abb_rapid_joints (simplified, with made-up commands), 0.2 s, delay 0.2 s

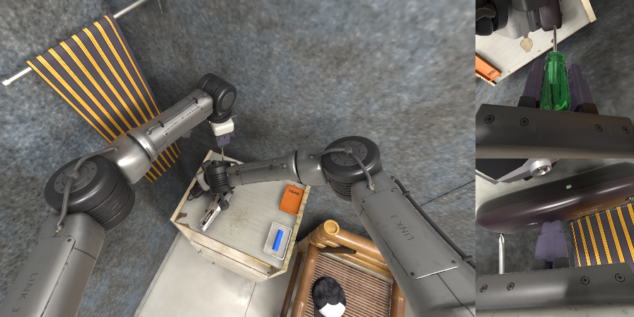R joints 72 10 -115 76 37 -42 74, 590 30 53, 52 25 -82, -43 90 0, 0. L joints 76 -1 -85 50 77 -86 -28, 633 -32 199, -1 0 -100, 98 20 -1, 28. Torso joints 534. Base. Head -10 60. Camera 226 -12 767, 49 -9 -87, -17 -98 0
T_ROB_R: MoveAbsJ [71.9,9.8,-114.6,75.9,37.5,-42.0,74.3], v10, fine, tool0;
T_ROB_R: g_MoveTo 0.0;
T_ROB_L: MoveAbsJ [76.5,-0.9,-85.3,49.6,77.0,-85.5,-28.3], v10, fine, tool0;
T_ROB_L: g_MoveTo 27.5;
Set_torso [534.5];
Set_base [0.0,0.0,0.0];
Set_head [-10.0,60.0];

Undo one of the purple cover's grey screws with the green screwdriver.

T_ROB_R: MoveAbsJ [71.7,9.8,-114.7,75.7,37.2,-41.8,74.5], v20, fine, tool0;
T_ROB_R: g_MoveTo 0.5;
T_ROB_L: MoveAbsJ [75.0,-0.6,-82.6,49.7,74.3,-86.1,25.1], v60, fine, tool0;
T_ROB_L: g_MoveTo 0.0;
Set_torso [533.4];
